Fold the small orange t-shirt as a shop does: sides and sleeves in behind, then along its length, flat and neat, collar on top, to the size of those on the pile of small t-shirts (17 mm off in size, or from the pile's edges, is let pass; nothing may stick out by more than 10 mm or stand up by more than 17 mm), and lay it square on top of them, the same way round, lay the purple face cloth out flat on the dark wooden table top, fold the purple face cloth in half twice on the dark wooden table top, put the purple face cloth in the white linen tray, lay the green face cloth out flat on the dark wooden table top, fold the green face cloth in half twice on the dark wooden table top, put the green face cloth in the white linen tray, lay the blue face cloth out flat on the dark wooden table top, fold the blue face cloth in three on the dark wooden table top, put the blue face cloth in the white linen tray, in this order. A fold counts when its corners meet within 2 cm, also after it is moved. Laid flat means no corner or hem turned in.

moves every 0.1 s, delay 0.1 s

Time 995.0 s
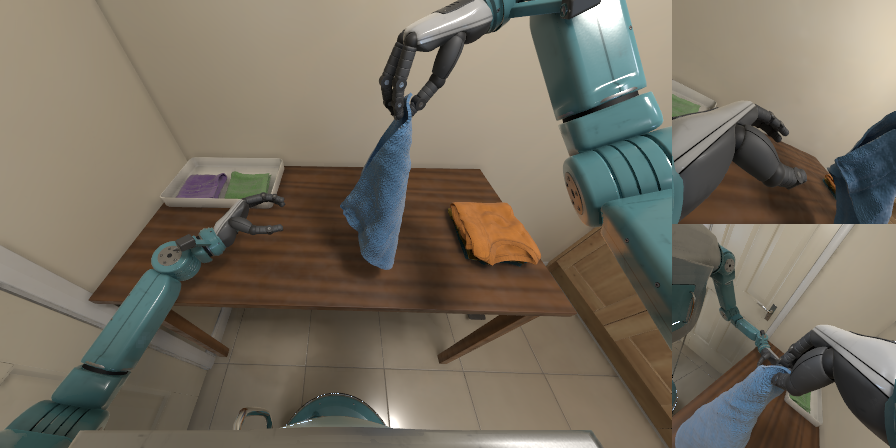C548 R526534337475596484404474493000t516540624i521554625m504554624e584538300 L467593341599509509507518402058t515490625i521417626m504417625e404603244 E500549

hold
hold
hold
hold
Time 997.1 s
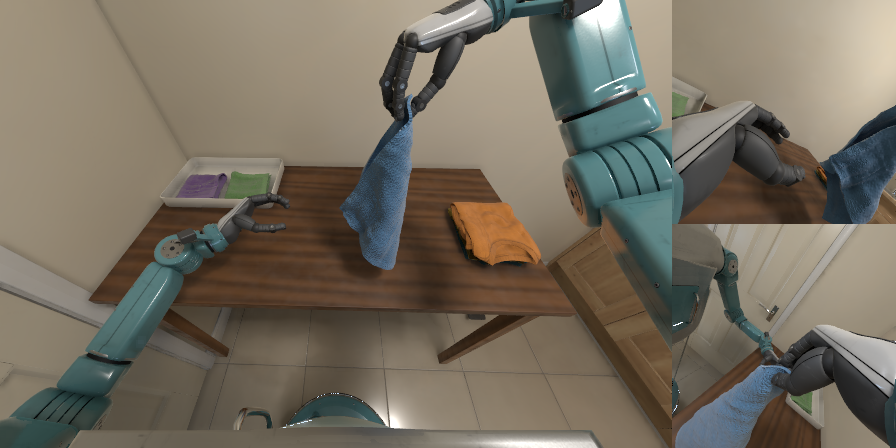C548 R526534336476596484404474491000t516540624i521554625m504554624e583539300 L470592340600508497496513401049t515485625i521421626m504421625e404601249 E500549

R500499496500497500500 L511497499495511499500t501492499i500507499m500504499
R500500496500497500500 L511497499495511500500t500503500i500499500m500500501
R500500496500497500500e503497499 L512498499495511500500
R500500496500497500500e504496499 L512498500495511499500m500499500
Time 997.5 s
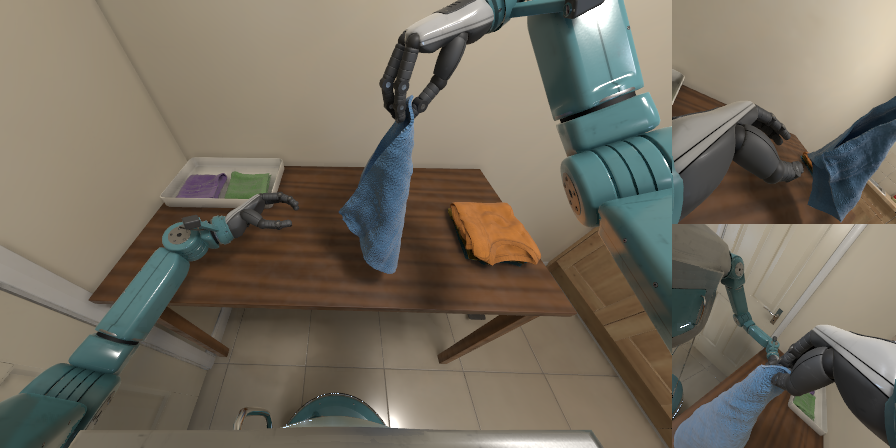C548 R526534334477596483404474486000t516540624i521554625m504554624e584538300 L475591339598506480480505402042t515481624i521424625m504423625e405599257 E500549

R500499496500497500500e503496499 L512498500495511499500
R500500496500497500500e503497499 L512497500495511499500
R500500496500497500500e503497499 L512497499495511499500
R500500495500497500500 L513498499495511499500
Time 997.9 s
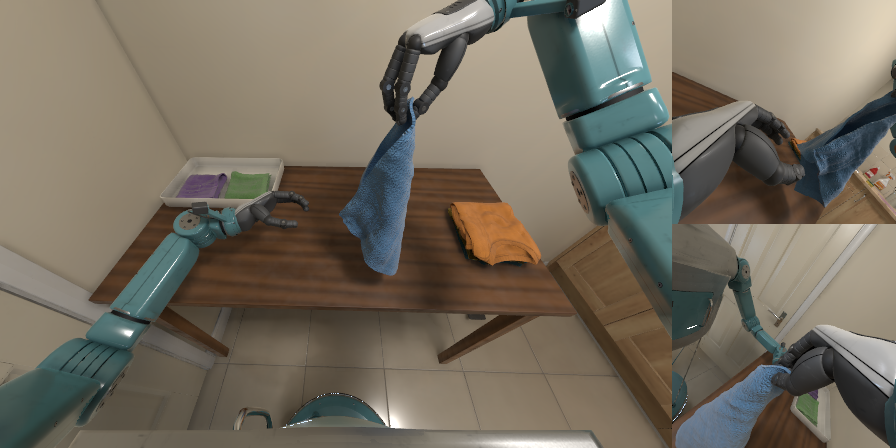C548 R526534333477596482405474483000t516540624i521554625m504554624e585537300 L479590338594503466466499406046t515484624i521422625m504423625e407597263 E500549

R500500496500497500500 L513498499495511500500
R500500496500497500500 L513498499495511500500
R500500496499497500500 L512498499495511499500
R500500496499497500500e502498499 L512498499495511499500
